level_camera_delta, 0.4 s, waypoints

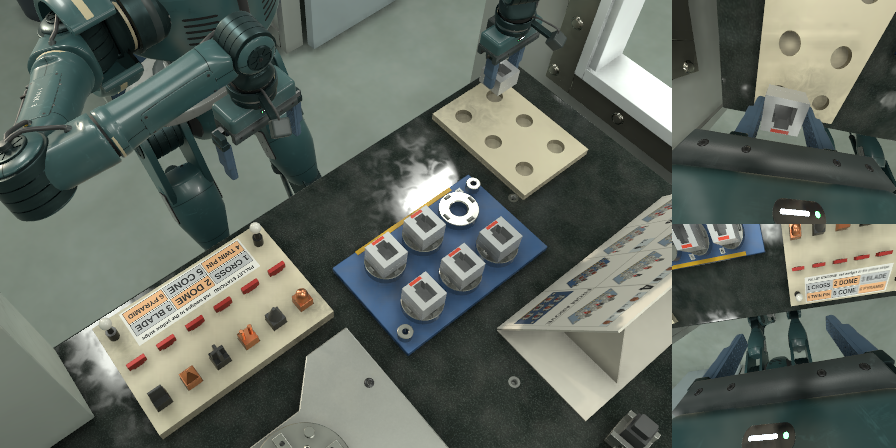R -127 828 656, 0 100 0, -74 0 -67, 110. L 291 993 958, 0 100 0, -79 1 -61, 51. Base. Camera 1085, -2 85 53, 100 2 0

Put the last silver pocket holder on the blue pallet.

R500500500 L449480356500500500490 B500500500
